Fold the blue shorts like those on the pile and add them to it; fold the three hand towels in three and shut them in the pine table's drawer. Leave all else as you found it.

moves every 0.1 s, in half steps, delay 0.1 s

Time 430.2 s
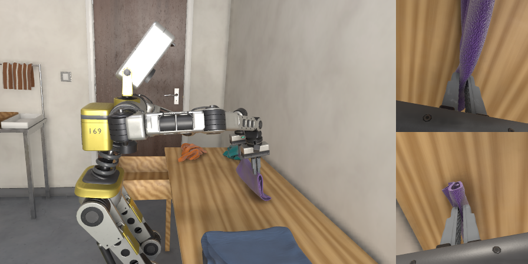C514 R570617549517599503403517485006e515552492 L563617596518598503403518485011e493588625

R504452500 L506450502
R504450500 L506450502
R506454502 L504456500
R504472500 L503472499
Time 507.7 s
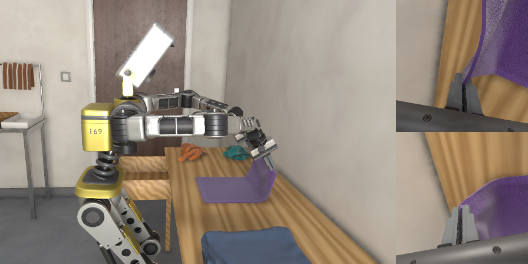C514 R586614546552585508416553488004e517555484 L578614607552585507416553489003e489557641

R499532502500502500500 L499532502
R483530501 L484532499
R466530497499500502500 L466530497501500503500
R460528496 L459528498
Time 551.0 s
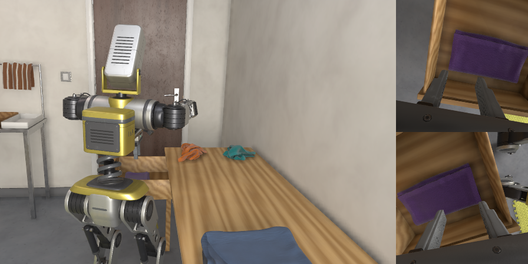C514 R429634633505600501494502400055e495564618 L415628680509600500515499401045e351565639

R566456535498530503495 L544424495504500498495
R569474532499532502500 L550436496
R573492530500532500500 L558450499499500497500
R575500531500532500500 L562456499500500496500
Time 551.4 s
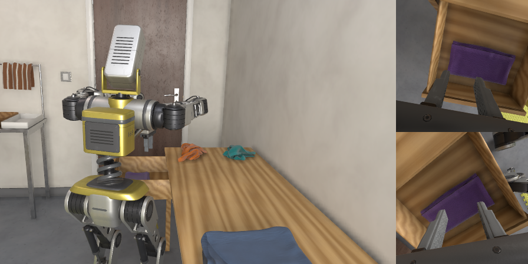C514 R444628640503600499471500404050e508561614 L426614679511599502515500401040e359559640

R575500531502532501500 L560456498500500496500
R574500528502532501500 L559454500500500496500
R574500528501532503500 L561454501500500496500
R574502528501532503500 L560454498e554474497
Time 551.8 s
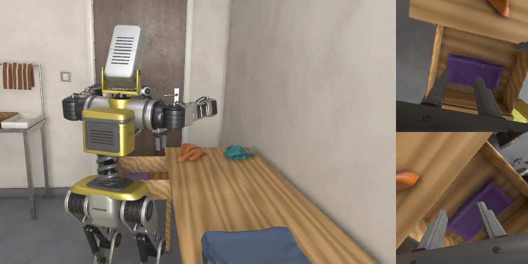C514 R462628648501600500446500416050e519561608 L441603679514599502515500401040e370555641

R573500530502532501500 L560454498500500496500e557470496
R574500528502532501500 L559454500
R570502528500530500500 L557460500502500497500
R543500518500520500500 L536474499
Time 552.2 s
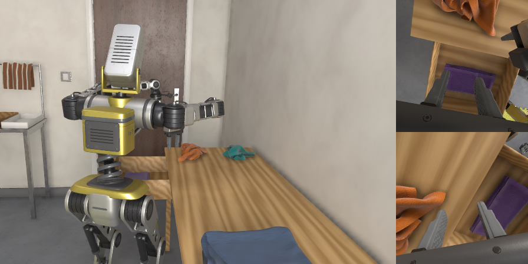C514 R476628653500600500430500429050e526561603 L452594679516599503515500401040e383550639

L512490500501500498500
R500500500
R500500500
R502502501500502500492
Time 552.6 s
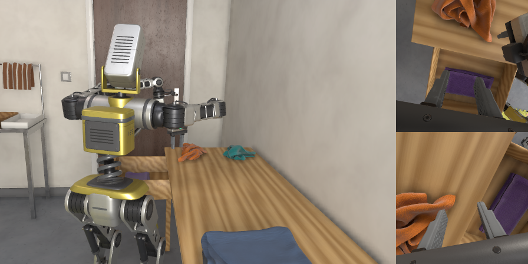C514 R477628654500600500428500431050e527561602 L454593679517599503515501401040e384549639

R504508505501514498500
R505516510503526495500
R508522514504532493500
R508522514503534495500
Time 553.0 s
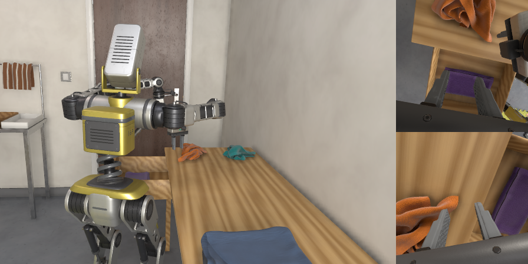C514 R479631656503600502417504444042e525562603 L454593679517599503515501401040e384549639

R509520513502534494500
R509520513502534494500
R509522513504534493500
R509522513504534493500
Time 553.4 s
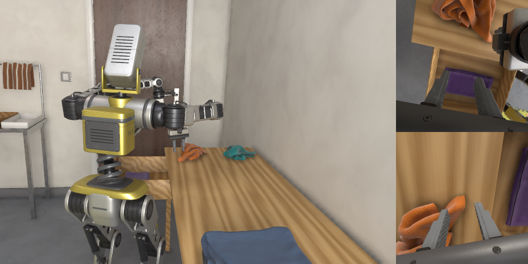C514 R480635659508600502406508467042e523564605 L454593679517599503515501401040e384549639

R509520513503534495500
R509520513503532495500
R506528509502520497500
R506534506
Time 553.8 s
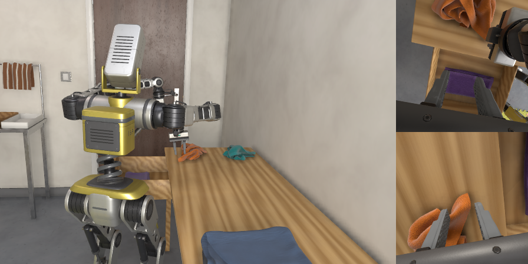C514 R482642661512599502401512488042e520567607 L454593679517599503515501401040e384549639

R504536505
R502534504
R502522501
hold
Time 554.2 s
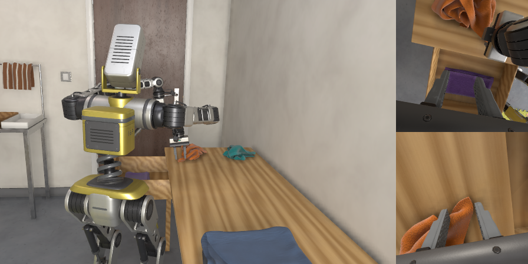C514 R483647662512599502401512488042e519570607 L454593679517599503515501401040e384549639

hold
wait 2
R500502500
R500506500
R500508500
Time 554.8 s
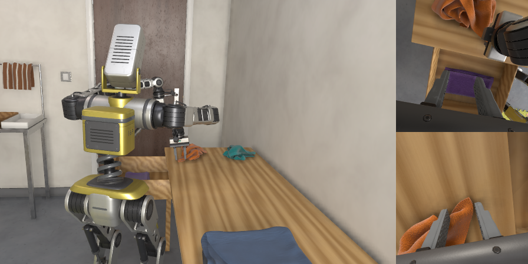C514 R483648662512599502401512488042e519570607 L454593679517599503515501401040e384549639

R500508500
R500508500
R502508501
R502506501
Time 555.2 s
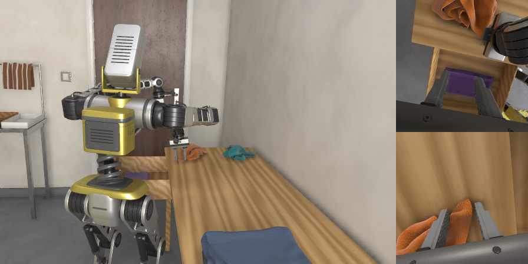C514 R483649662512599502401512488042e519571607 L454593679517599503515501401040e384549639

R501506498
hold
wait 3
R503506499
hold
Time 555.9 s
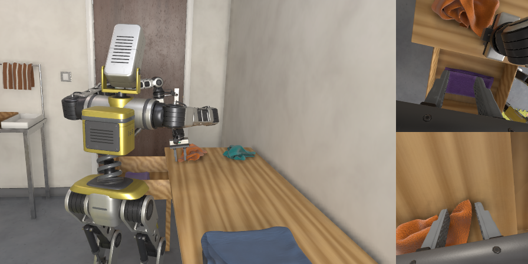C514 R483650662512599502401512488042e519571607 L453593679517599503515501401040e384549639

hold
R501506498498500499480
R501504498
R501504498499500502500
R498506499499500502497
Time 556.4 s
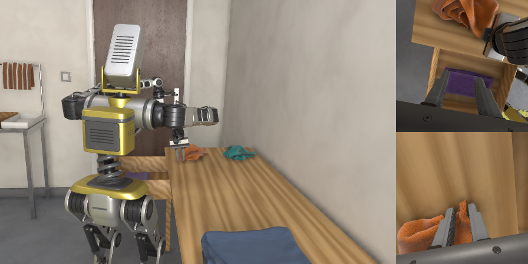C514 R483649662513599502402513488022e519571607 L454593679517599503515501401040e384549639

hold
hold
R498506499499500502490
R498504499499500502490
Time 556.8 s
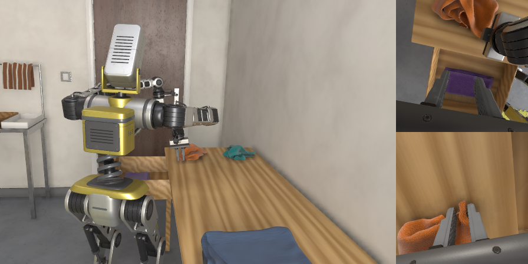C514 R483649662513599502402513488012e518571607 L454593679517599503515501401040e384549639

R499506497499500502494
R499506497499500502494
hold
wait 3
R500498500 L500500500500500500497
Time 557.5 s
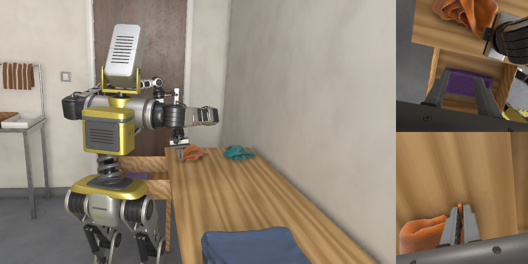C514 R483649662512599502401513489007e519571607 L454593679517599503515501401040e384549639

R500490500
R499484502497498501500
R501480503
R501480503
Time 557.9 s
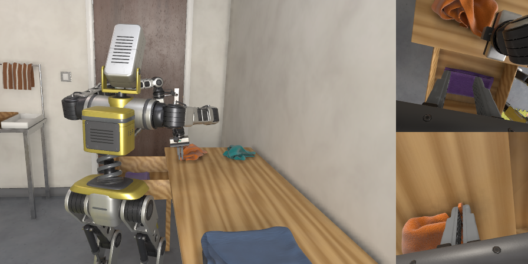C514 R483646662512599501402512488005e519570607 L454593679517599503515501401037e384549639

R501476503 L497500501
R505458508504490498500 L489496495500500493500
R507438512509482494490 L477490488501500487500
R508428514510478492500 L469486485502500485500
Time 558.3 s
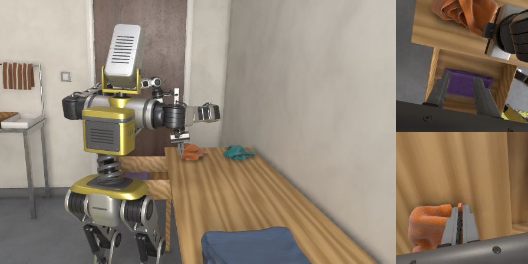C514 R484637664514599505403514482004e521565607 L451592678522598504515500401037e377550640

R509426515508476491500 L470484483502500485500
R509426515508476491500 L472486485501500484500
R508426514511476490500 L471488486502500482500
R508426514511478490500 L471486486502500482500
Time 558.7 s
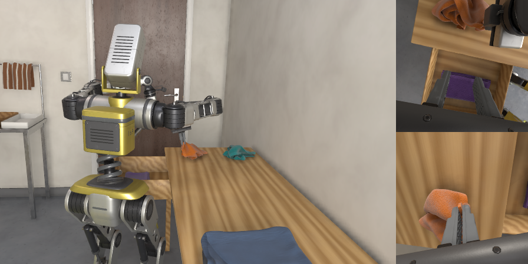C514 R486621667518597515409523466004e523557605 L445589674533594506515501401037e363551640

R508428514510478492500 L472486485501500484500
R508428514510476492500 L472486485501500484500
R508426514511476490500 L471486486502500485500
R504426509511476490500 L471484486502500485500
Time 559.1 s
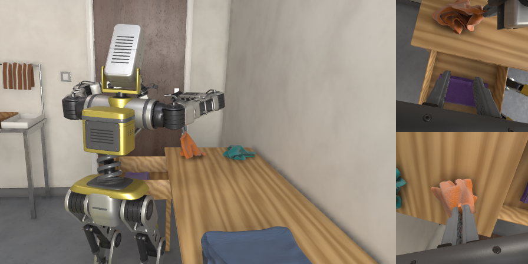C514 R487605670521594526417531453004e525549603 L438586671545589508515501401037e350554638

R499428502511474490500 L474486486502500482500
R495428497511474490500e509462482 L474486486502500482500e448508481
R495426497511474490500e507462481 L474486486502500482500
R494428498511474490500e507466481 L474484486502500482500
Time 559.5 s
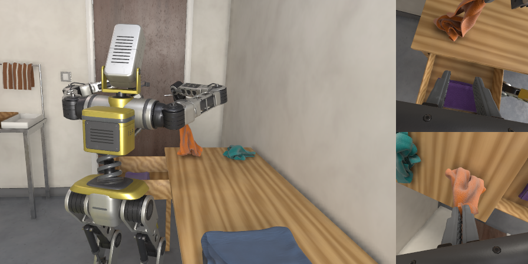C514 R487589670521590538430541442004e527542599 L433582668556582509516501401037e339556634

R494428498511474490500 L474486486502500482500
R497428498511474490500 L473484487502502482500
R495428497511474490500 L471484486502502482500
R494428498511476490500 L473486487502500482500
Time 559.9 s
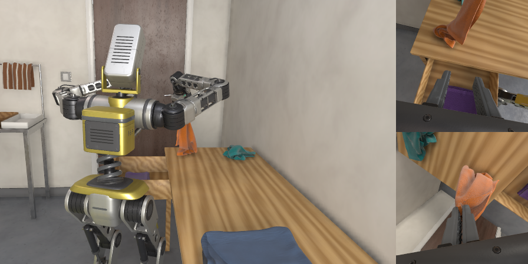C514 R486574670519585549445551433004e529536595 L427579665566574510515500401037e328559628

R494426498511476490500 L474486486502500482500
R494426498511474490500 L474484486502500482500
R493428496511474490500 L474484486504500483500
R485436490510476492500 L476486489502500485500
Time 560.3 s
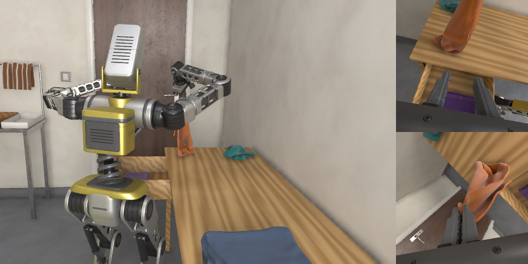C514 R484556669514579560464561429004e530531591 L420575661576563512515500401037e320562621

R476444485509480494500 L480488490501500487500
R475450484509480494500 L482490491501500487500
R473448483510480492500 L482490491501500487500
R473448483509480494500 L482490491501500487500
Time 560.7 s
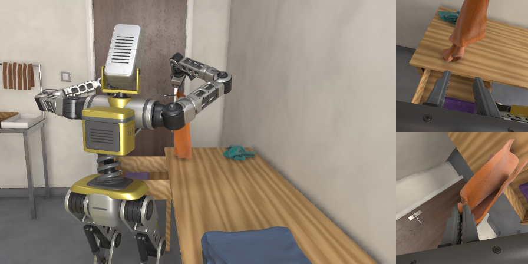C514 R479546666509574566476566429004e530527589 L417573660582556513516500401037e314564615

R470448483509480494500 L482490491501500487500
R472450485509482494500e493476488 L484490492501500487500
R473448483509482494500 L484490492501500487500
R474448481507480493500 L482490491501500487500
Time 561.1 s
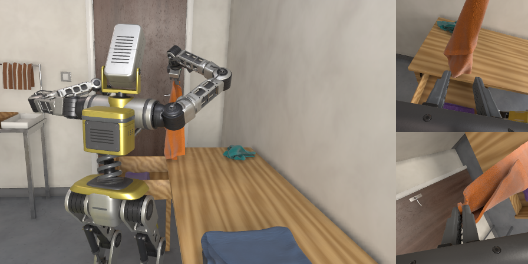C514 R472533661502569572491572431004e528523586 L412571658588546514516500401037e309565609

R473450483508480491500 L482488491501500487500
R471448482510480492500 L482490491501502487500
R473452483509482494500 L482490491503502488500
R483470489505488496500 L489494495503500492500
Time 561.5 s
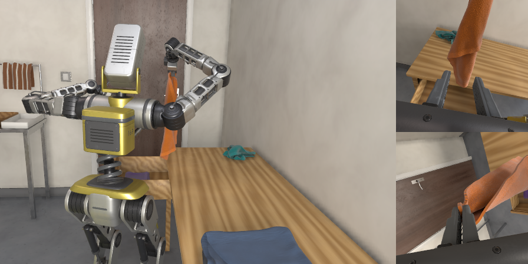C514 R467524658496565576503576435004e527519585 L409569656591539514515500401037e306565603

hold
hold
hold
hold
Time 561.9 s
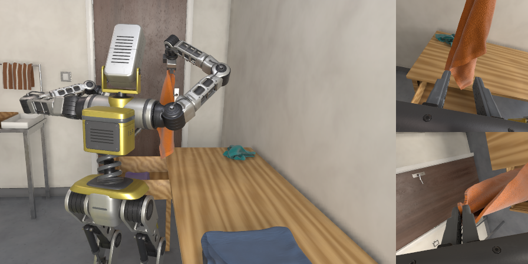C514 R466523658495565576505576435004e526519585 L409568656592537514515500401037e305565602

hold
hold
hold
hold
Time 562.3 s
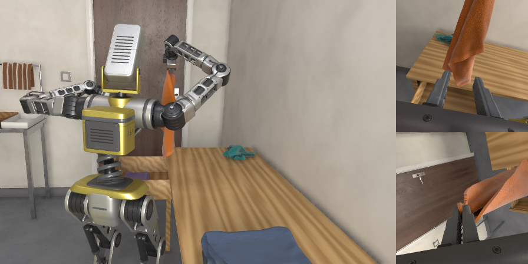C514 R466523658495565576505576435004e526519585 L409568656592537514515500401037e305565602

hold
hold
hold
hold
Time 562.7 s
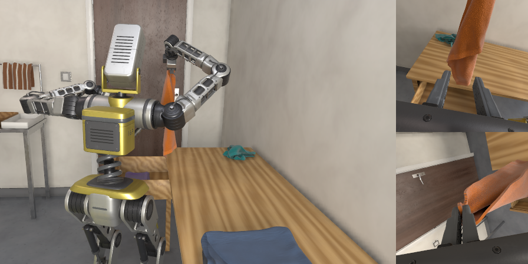C514 R466523658495565576505576435004e526519585 L409568656592537514515500401037e305565602

hold
hold
hold
B500500499
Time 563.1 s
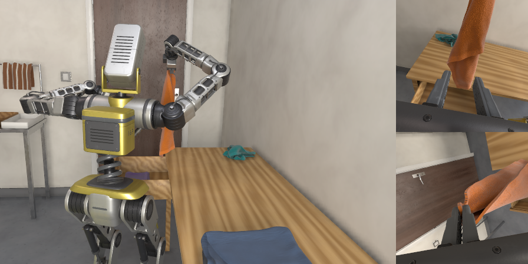C514 R466523658495565576505576435004e526519585 L409568656592537514515500401037e305565602

B500500493
B500500485
B500500477
R503498499 L503500499 B500500469
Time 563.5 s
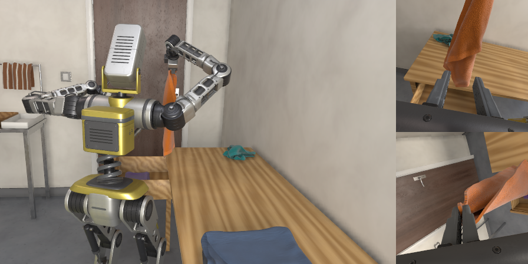C514 R471523656498565576502576435004e528519581 L413568656592537511511500401037e308565607

B500500461
B500500454
B500500448
B500500441
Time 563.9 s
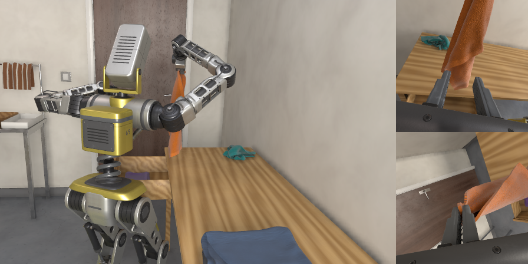C514 R486522648508565576494576435004e532519566 L429568656593537498498500400037e317565622

R501500498 B500500435
R501500498502502501500 B500500431
B500500427
R500500500 B500500423
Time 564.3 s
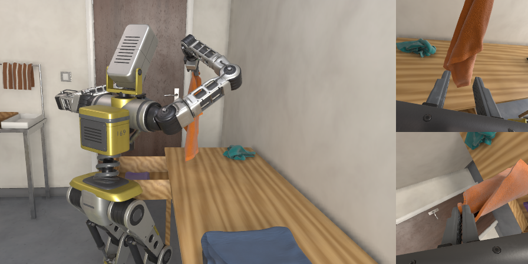C514 R509522630526564572478576439004e534519543 L455568652590537476474500403037e336565642

L503500499 B500500420
B500500418
B500500417
B500500417
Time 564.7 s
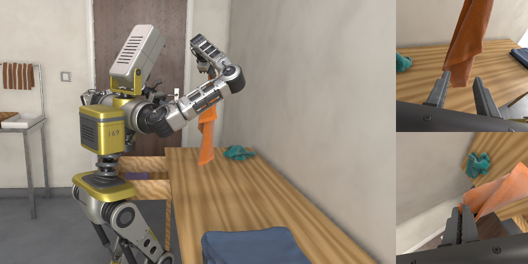C514 R525523610541564565466576445004e531519516 L478568642582537457454500411037e363566660

B500500418
B500500419
B500500421
B500500424
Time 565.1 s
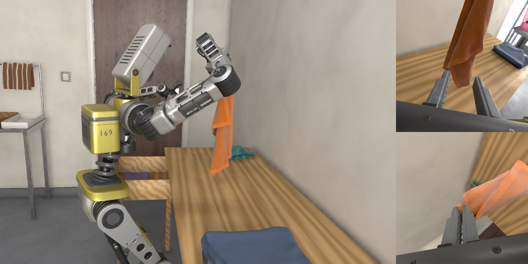C514 R538523582555564553453576455004e521519490 L500568626570537439434500425037e393566671

B500500428
B500500433
B500500438
L499500502 B500500443
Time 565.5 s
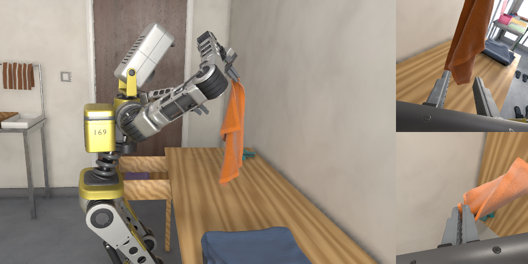C514 R544523558565564541445576466004e508519471 L515568608555538426420500440037e420566675

B500500450
B500500457
L499500502 B500500464
B500500472
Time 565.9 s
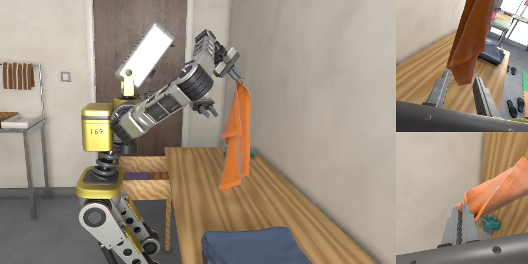C514 R545523541570564531441576474004e497519460 L523568595545538419413500451037e437566674

R501500503 B500500480
L499500502 B500500489
hold
R499500502
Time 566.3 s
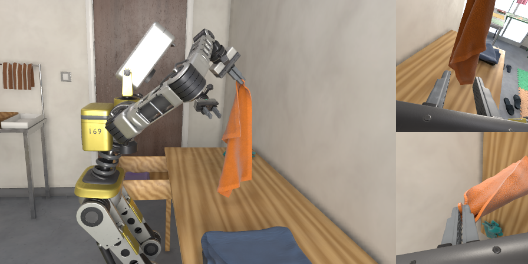C514 R545523537571564529440576476004e494519457 L525568591542538417411500455037e442565673

hold
hold
hold
hold
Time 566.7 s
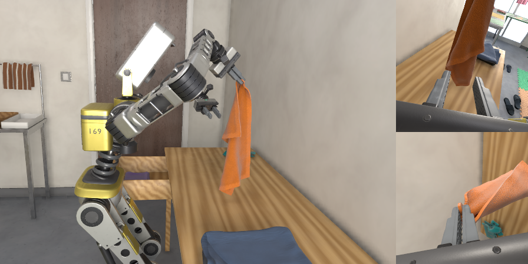C514 R544523537571564529440576476004e494519458 L525568591542537417411500455037e442565673

hold
hold
hold
hold
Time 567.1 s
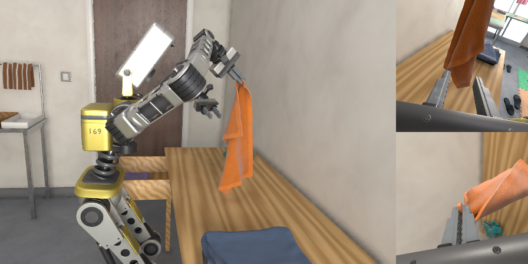C514 R544523537571564529440576476004e494519457 L525568591542537417411500455037e442565673

hold
hold
hold
hold
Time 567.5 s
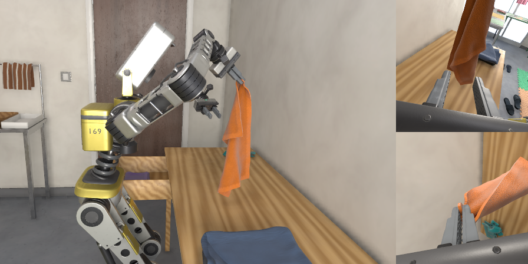C514 R544523537571564529440576476004e494519457 L525568591542537417411500455037e442565673

hold
hold
hold
hold
